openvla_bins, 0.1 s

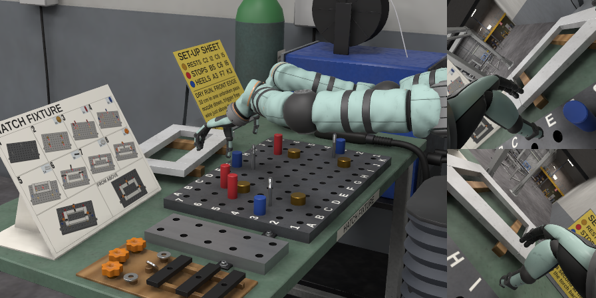R 55 -65 1983, -15 92 36, -92 -26 29, 68, tips 13 -1 104, 18 80 105, 4 80 105. L -25 2 1784, -15 92 37, 92 27 -30, 68, tips 12 1 105, 18 -79 106, 3 -79 105. Base. Camera 623, 0 -95 -32

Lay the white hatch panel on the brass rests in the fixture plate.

129 128 127 128 128 128 212 128 128 128 128 128 128 128 128 128 129 128 128 128 128 128 214 128 128 128 128 128 128 128 128 128 130 128 128
